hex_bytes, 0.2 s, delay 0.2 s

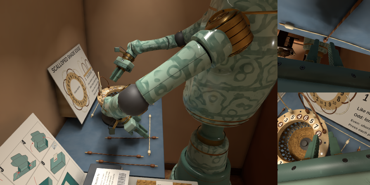R -123 472 1081, -55 70 -46, -64 0 77, 24. L 46 611 790, 69 72 9, -13 0 99, 24. Base. Camera 651, 1 46 89, 100 -3 0

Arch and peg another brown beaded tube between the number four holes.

800800800800800800C8F7C08168C37AA7FF7A4C8F800800800
